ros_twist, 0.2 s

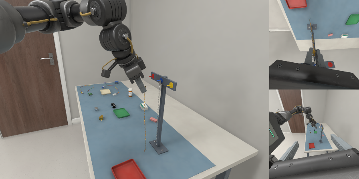R 464 -75 556, -8 97 -22, 96 13 24, 110. L 457 486 328, 49 18 -85, -1 98 20, 12. Camera 303 -10 519, 23 91 -36, 97 -23 2

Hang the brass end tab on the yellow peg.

right_twist: {linear: {x: 0.000, y: 0.000, z: 0.000}, angular: {x: 0.00, y: 0.00, z: 0.00}}
right_gripper: {position: 0.110}
left_twist: {linear: {x: 0.086, y: -0.103, z: 0.049}, angular: {x: -0.46, y: -0.32, z: 0.42}}
left_gripper: {position: 0.009}
